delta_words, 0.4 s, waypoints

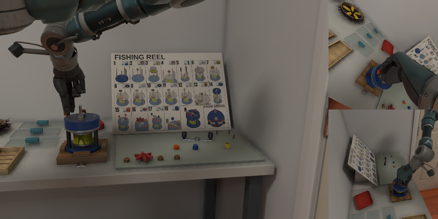R -263 219 828, 8 100 -2, -24 4 97, 5, tips 15 36 125, 21 62 127, 4 51 123, -10 40 66, -22 39 60. Base. Camera 361, 0 26 97, 100 -1 0

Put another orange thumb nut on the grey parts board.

R right 1 up 1 away 1 tipaway 3 cw 39 tipleft 3 open 4t500499499i499505500m499504500r500500500l500500500 B500500500
